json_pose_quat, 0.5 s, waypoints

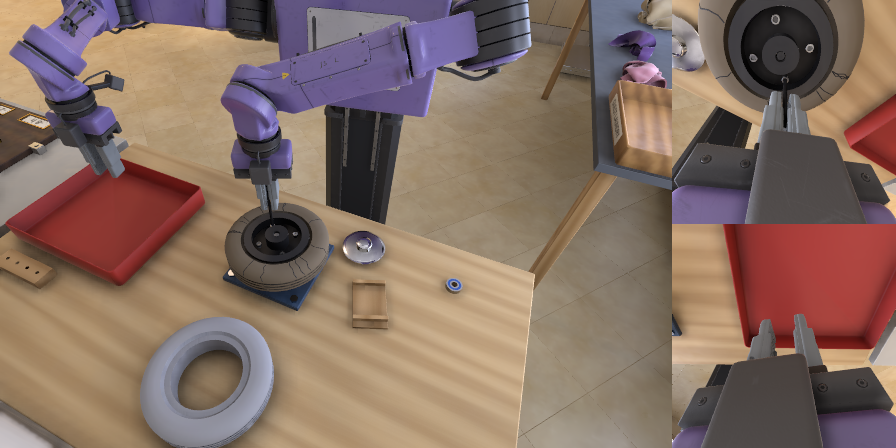R 431 -420 171, 0 0 -100, 0 -100 0, 25. L 422 -101 146, 0 0 -100, 23 -97 0, 8. Base. Camera 898 123 637, -67 -13 -73, -22 98 2
{"right": {"position": [0.431, -0.420, 0.171], "rotation": [0.001, 1.000, 0.002, -0.001], "gripper": 0.025}, "left": {"position": [0.422, -0.101, 0.146], "rotation": [0.001, -0.993, -0.117, 0.001], "gripper": 0.008}, "base": [0.000, 0.000, 0.000]}

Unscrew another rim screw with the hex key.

{"right": {"position": [0.431, -0.420, 0.172]}, "left": {"position": [0.423, -0.102, 0.167], "rotation": [0.002, -0.930, -0.368, 0.001], "gripper": 0.000}}
